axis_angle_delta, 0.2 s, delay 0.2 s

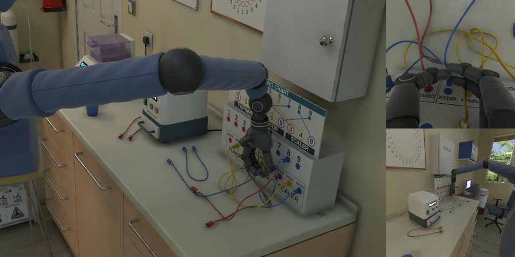R 875 -354 986, 7 -3 -100, -23 97 -4, 0, tips 0 -12 159, 15 2 159, -15 12 161. Base. Camera 79 -1747 1909, 33 84 -44, 94 -34 5

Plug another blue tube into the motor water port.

position: 0.9 0.2 -0.2; rotation: -0.47 0.32 -0.82 1.8; thumb: 0.0 1.5 -1.0; index: 0.0 -0.9 -0.6; middle: 0.0 -1.4 -0.7
base: 0.0 0.0 0.0
